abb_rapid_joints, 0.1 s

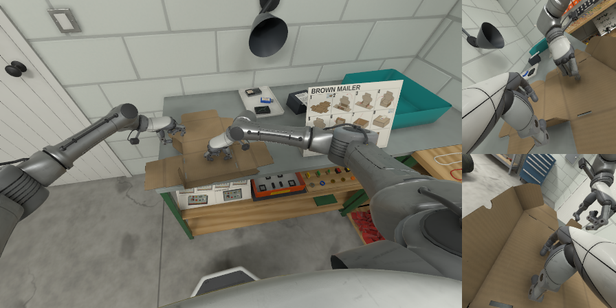R joints 50 39 -64 92 79 -49 -29, 622 -75 787, 1 1 -100, 16 99 1, 28, tips 15 20 122, 16 81 123, 7 47 80, -11 43 71. L joints 55 38 -55 74 104 -45 -51, 727 92 856, 8 -27 -96, -26 92 -28, 26, tips 15 -22 121, 17 -81 123, 7 -47 80, -11 -43 72. Torso joints 751. Base. Head -13 51. Camera 126 -15 1444, 61 -14 -78, -23 -97 0
T_ROB_R: MoveAbsJ [49.6,39.3,-64.2,92.1,79.0,-48.7,-29.4], vmax, fine, tool0;
T_ROB_R: g_MoveTo 27.8;
T_ROB_R: Set_thumb [14.7,20.1,122.2];
T_ROB_R: Set_index [16.5,81.3,123.3];
T_ROB_R: Set_middle [6.7,46.9,80.2];
T_ROB_R: Set_ring [-10.8,43.4,71.2];
T_ROB_L: MoveAbsJ [54.8,38.2,-55.1,74.2,104.1,-45.3,-50.8], vmax, fine, tool0;
T_ROB_L: g_MoveTo 25.5;
T_ROB_L: Set_thumb [15.2,-22.5,120.9];
T_ROB_L: Set_index [16.6,-81.3,123.3];
T_ROB_L: Set_middle [6.6,-47.0,79.9];
T_ROB_L: Set_ring [-10.8,-43.5,71.7];
Set_torso [750.8];
Set_base [0.0,0.0,0.0];
Set_head [-13.1,51.0];

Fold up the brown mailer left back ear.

T_ROB_R: MoveAbsJ [49.1,38.8,-64.6,90.9,79.3,-48.4,-30.6], vmax, fine, tool0;
T_ROB_R: g_MoveTo 39.4;
T_ROB_R: Set_thumb [12.7,12.0,125.2];
T_ROB_R: Set_index [15.5,88.1,125.5];
T_ROB_R: Set_middle [7.4,46.8,80.3];
T_ROB_R: Set_ring [-10.8,43.3,70.5];
T_ROB_L: MoveAbsJ [56.3,36.5,-57.1,74.2,103.5,-43.2,-48.5], vmax, fine, tool0;
T_ROB_L: g_MoveTo 20.5;
T_ROB_L: Set_thumb [16.2,-27.0,121.6];
T_ROB_L: Set_index [15.9,-82.1,123.8];
T_ROB_L: Set_middle [6.6,-47.0,79.8];
T_ROB_L: Set_ring [-10.8,-43.5,71.8];
Set_torso [749.9];
Set_base [0.0,-0.1,0.0];
